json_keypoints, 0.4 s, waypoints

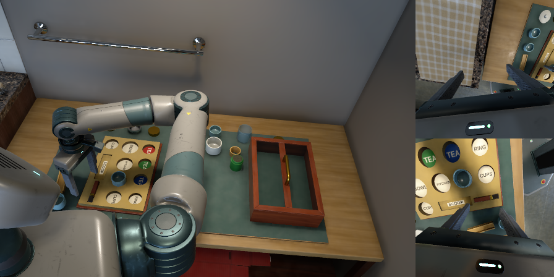R 503 -49 72, -1 0 -100, -77 64 0, 89. L 648 275 280, 0 0 -100, 0 -100 0, 128. Base. Camera -227 -185 1015, 64 -24 -73, -27 -96 8
{"right": {"points": [503.5, -49.0, 192.4, 544.7, -84.0, 72.3, 460.7, -14.9, 72.6]}, "left": {"points": [648.0, 275.0, 400.1, 647.8, 201.1, 280.0, 647.8, 349.1, 280.2]}, "base": [0.0, 0.0, 0.000]}

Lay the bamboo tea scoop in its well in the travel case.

{"right": {"points": [549.7, 7.9, 193.1, 553.4, -24.0, 73.4, 546.0, 37.9, 72.9]}, "left": {"points": [648.2, 274.9, 399.9, 648.1, 201.1, 279.8, 648.1, 349.1, 280.0]}, "base": [0.2, 0.4, 0.000]}
